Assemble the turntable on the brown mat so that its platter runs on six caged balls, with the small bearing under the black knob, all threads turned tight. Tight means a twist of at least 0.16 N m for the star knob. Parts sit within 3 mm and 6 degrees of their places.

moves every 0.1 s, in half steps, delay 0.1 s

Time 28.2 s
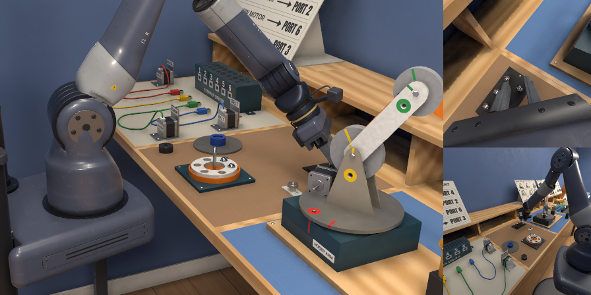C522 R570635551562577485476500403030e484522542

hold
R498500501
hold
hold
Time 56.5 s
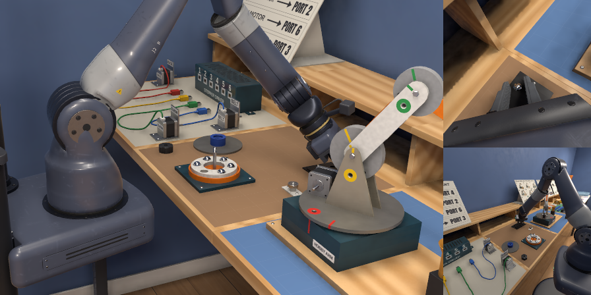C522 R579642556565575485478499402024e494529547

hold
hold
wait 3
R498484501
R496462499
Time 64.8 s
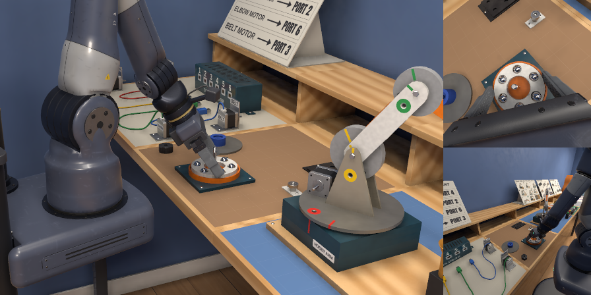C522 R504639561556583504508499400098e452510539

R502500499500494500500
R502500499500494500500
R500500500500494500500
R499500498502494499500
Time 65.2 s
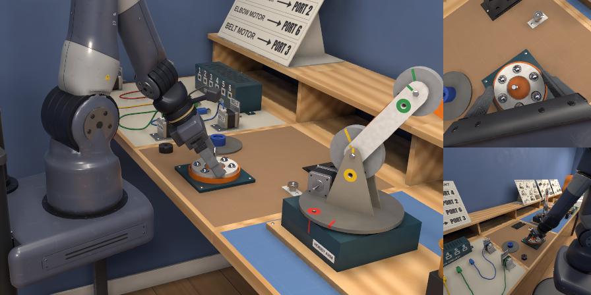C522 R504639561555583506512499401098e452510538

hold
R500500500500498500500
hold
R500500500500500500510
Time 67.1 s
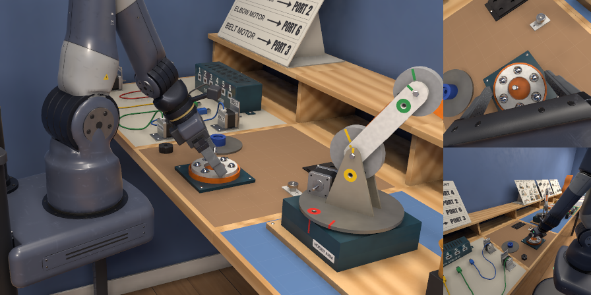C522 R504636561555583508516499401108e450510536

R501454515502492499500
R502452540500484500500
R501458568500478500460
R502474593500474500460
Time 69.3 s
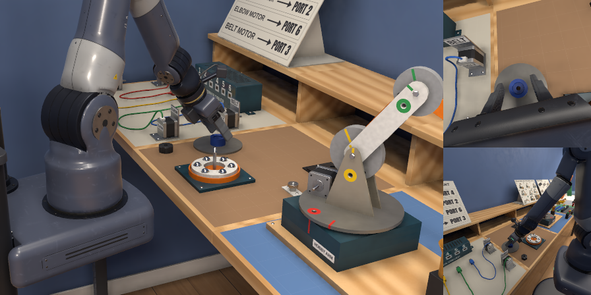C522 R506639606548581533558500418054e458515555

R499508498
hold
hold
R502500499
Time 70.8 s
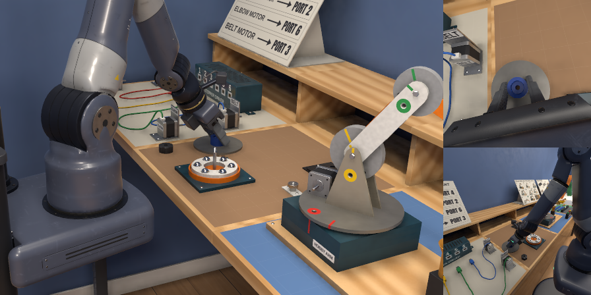C522 R506641606548581533558500418037e459516557

R500444441500518500500
R498446413500526500500
R497452399500532500500
R499458392500534500500
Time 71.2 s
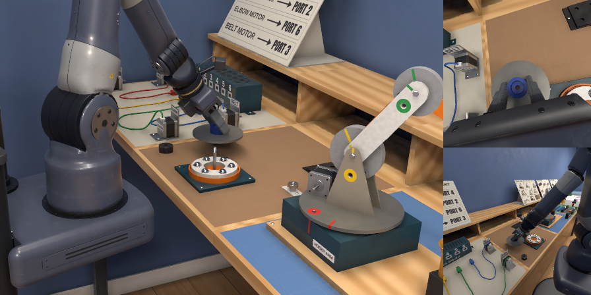C522 R505630595551581528548500412037e450510542

R498462390500534500500
R499468386500534500500
R498480394497532499500
R499500428497522499500
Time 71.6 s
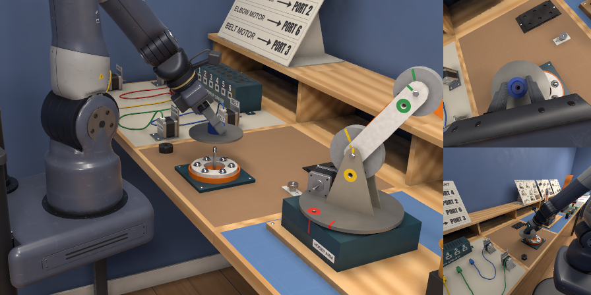C522 R504622572557581515525501403037e437508522

R501516461500512500500
R502516487500506500500
R501506496
hold
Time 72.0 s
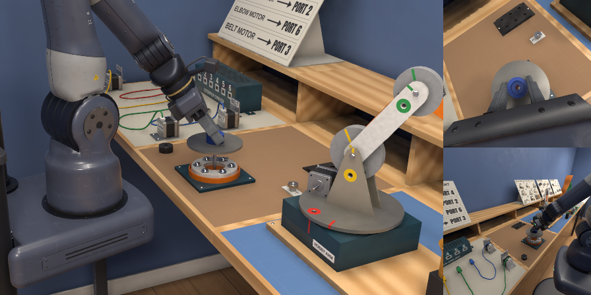C522 R504624561558581508514500401037e434509520

hold
R502502499
R502506499
R500510500
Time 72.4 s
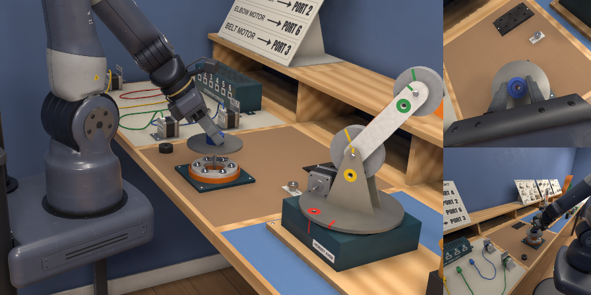C522 R504624561558581508514500401037e435509521

R500510500
R500510500
R500508500
hold
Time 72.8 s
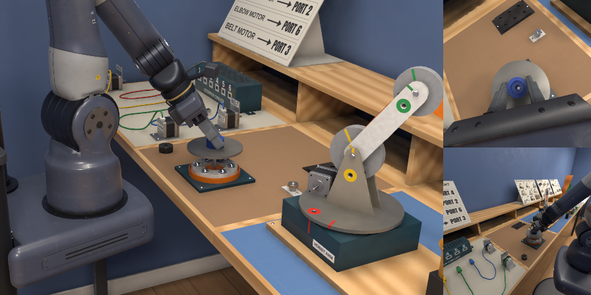C522 R504626561558581508514500401037e437508523

hold
hold
R501512497
R501524497
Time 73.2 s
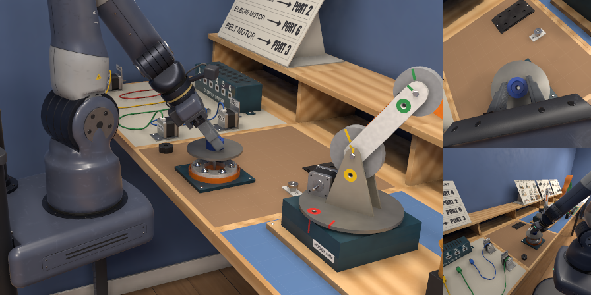C522 R504627561558581508514500401037e438508524

R502532499
R499532498
R499522498
R500510500500500500510
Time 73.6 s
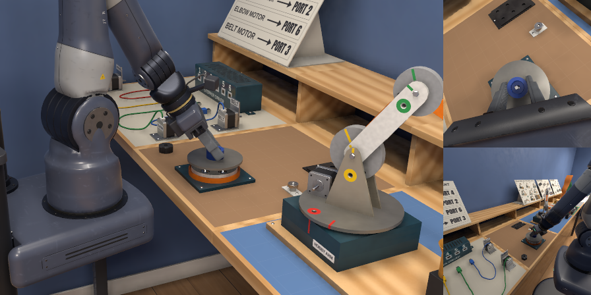C522 R504633561558581508514500401037e445509531

hold
hold
hold
hold
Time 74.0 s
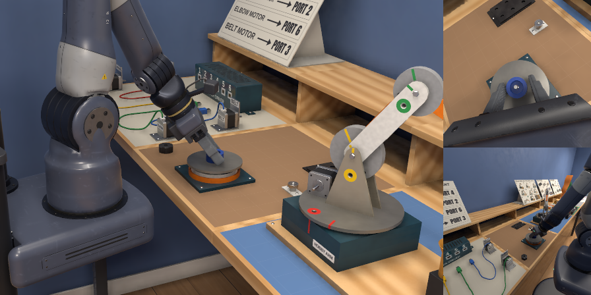C522 R504634561558581508514500401047e447509533

hold
R499488498
R501472497
R508456497
R515450494499504498489
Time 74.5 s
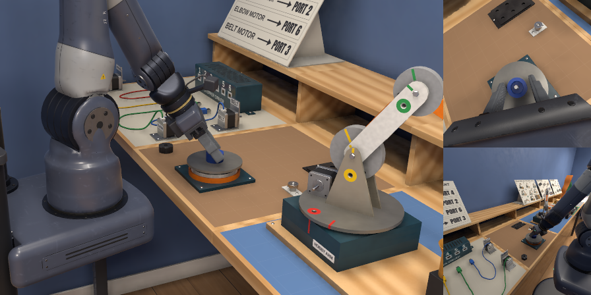C522 R504632561558581508514500401047e443508530

R541464485501512496500
R570482476501520496500
R588508468501524496500
R593524464501524496500
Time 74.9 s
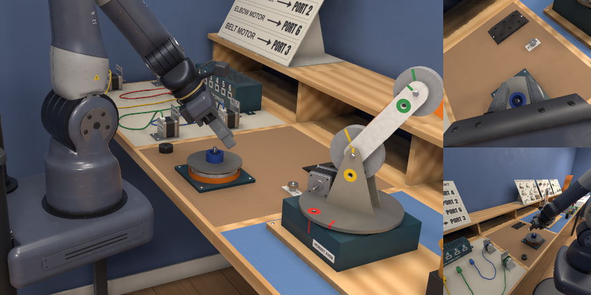C522 R513624558560580503505500400036e440508526

R594528461500526500500
R591524458499526504500
R586524456499526504500
R577524459499524503500
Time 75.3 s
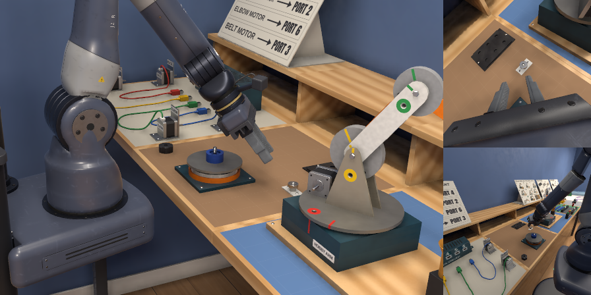C522 R532629550559580492487500401036e458511535

R554524472500516500500
R526522484500508500500
R509514495
R504504499
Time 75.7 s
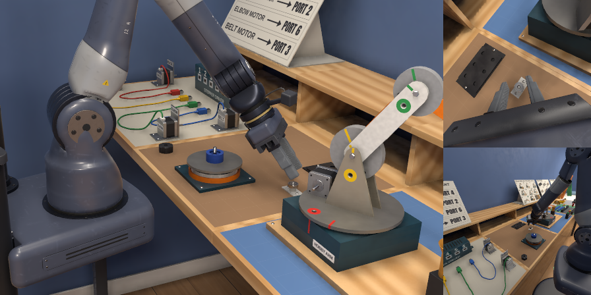C522 R544635543557581485474500403036e470514537

hold
hold
R498506501
R497512503
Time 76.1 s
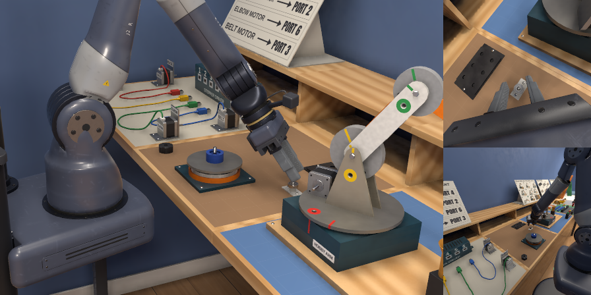C522 R544635543557581484474500403036e471515537

R499518503
R499520503
R498516501
R500508500
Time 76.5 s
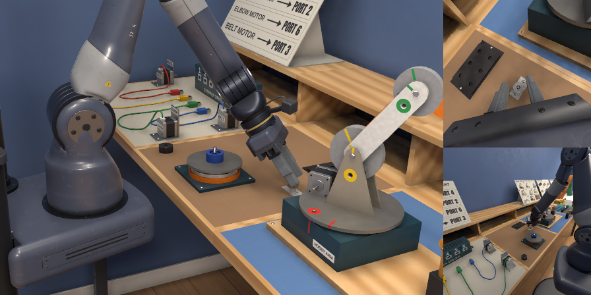C522 R544639544557581484474499403036e475516539

hold
hold
R499498498500500500476
hold
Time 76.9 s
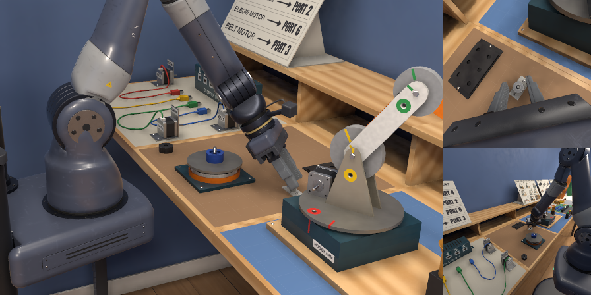C522 R544640544557581484474499403036e476517539

R500500500
hold
hold
hold
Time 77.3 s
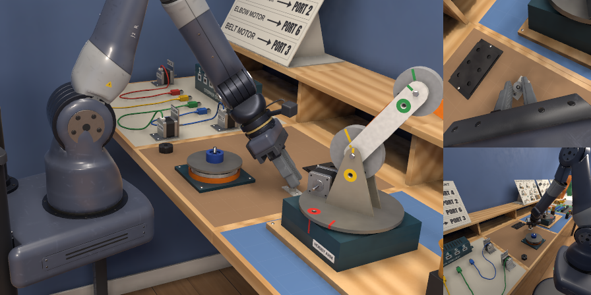C522 R544640544557581484474499403020e476517539

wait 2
R500484500500500500490
R496464501500498500500
R479440508500492500500
R457428518500488500500
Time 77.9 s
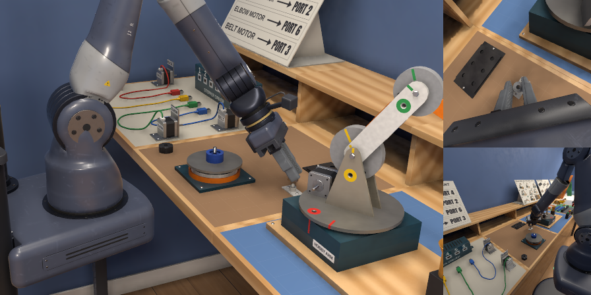C522 R544635544557581485475499403020e472515538

R429440528500484500500
R411464537501482502500
R398478542501480502500
R398490542501480502500
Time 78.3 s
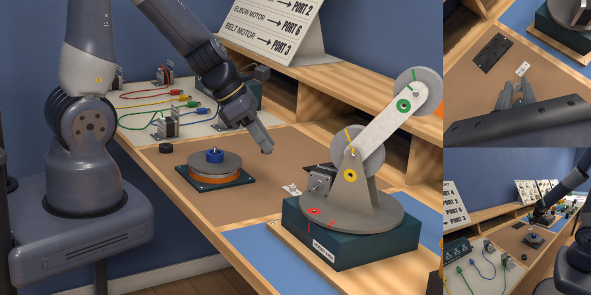C522 R528623551558581492488499401020e451509532

R398496542500482500500
R407502538501484502500
R431510527501486502500
R461516516501492502500
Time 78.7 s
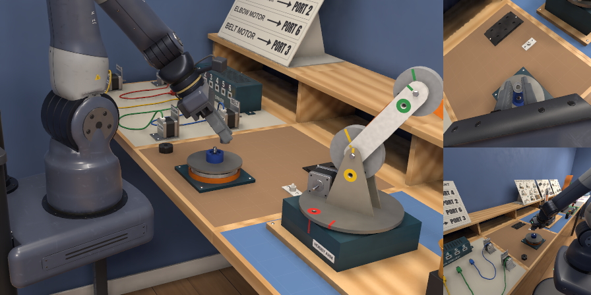C522 R507622560559581500501499400020e437508523

R482512509
hold
hold
hold
R502504499
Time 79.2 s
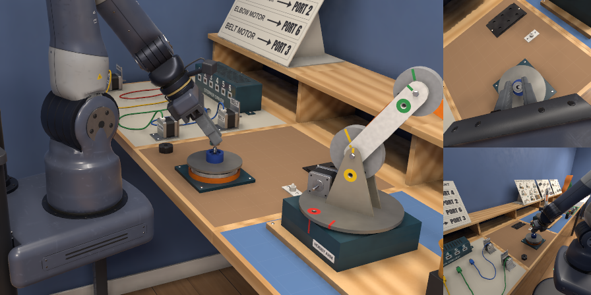C522 R503624561558581501503499400020e437508523

R501508497
R501510497
R502510499
R502510499
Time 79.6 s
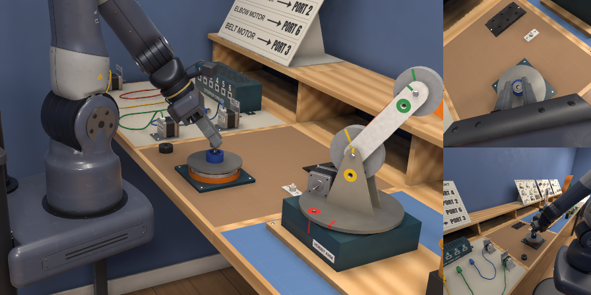C522 R504626561558581501503499400020e439508524

R499510498
hold
hold
hold
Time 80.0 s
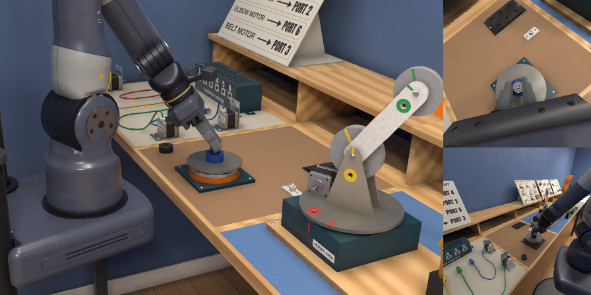C522 R504628561558581501503499400020e440508526

R502506499
R500512500
R500512500
R500506500502500499510
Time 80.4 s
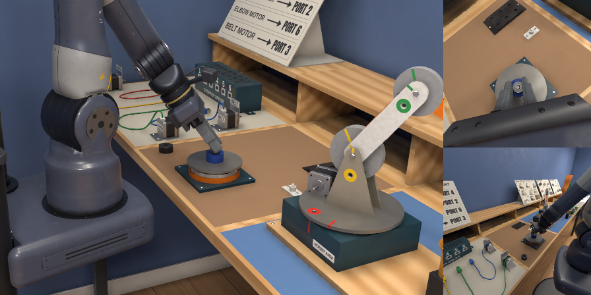C522 R504629561558581501503499400020e442508528

hold
hold
hold
hold
R502502499
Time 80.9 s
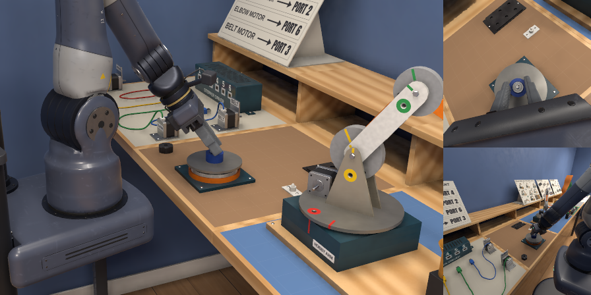C522 R504630561559581502503500400030e442508529

hold
hold
R500486500503506503500
R498470501507512508500
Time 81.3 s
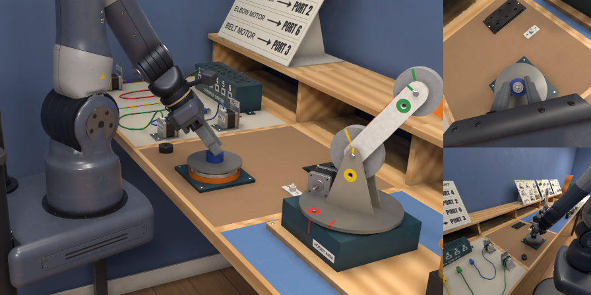C522 R504630561559581502503500400030e442508529

R493458505514522514500
R486460514520532518520
R469480531525544523500
R455506546527552526500
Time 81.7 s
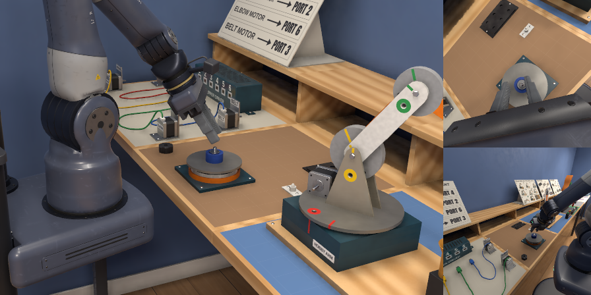C522 R502622563552586501486509401035e435509520

R452524554526556529500
R449530557524558530500
R446530556519560529500
R448530555517560530500
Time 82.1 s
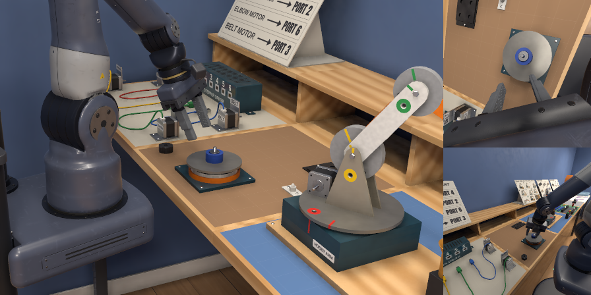C522 R492625574534594500446520418050e440508526

R448530555515562529500
R448530555511562530500
R449530553508560527500
R453532547504556524500
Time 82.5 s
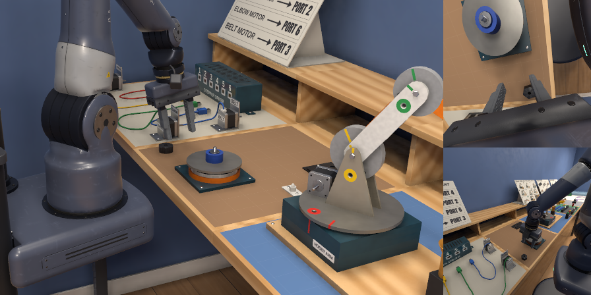C522 R481631586514599500412512454050e446509538

R466532534502542518500
R482528520502524512500
R492516507
R498506501
